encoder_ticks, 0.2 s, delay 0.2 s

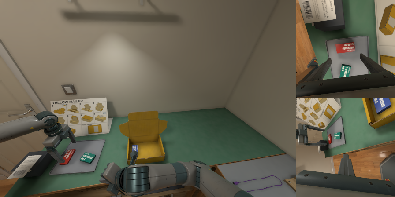R joints 40 6 -78 133 -156 86 -57, 349 206 121, 25 67 -69, -25 -65 -72, 0. L joints 83 73 -98 105 -95 76 -53, 517 492 83, -1 -1 -100, 100 7 -1, 118. Torso joints 796. Base. Camera 144 2 685, 86 -2 -52, -2 -100 0
2508,2117,1161,3565,271,3028,1397,0,2993,2879,932,3242,962,2916,1443,118,796,0,0,2048

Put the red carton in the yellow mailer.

2508,2117,1161,3566,271,3027,1397,0,2967,2892,930,3192,956,2883,1384,120,796,0,0,2048
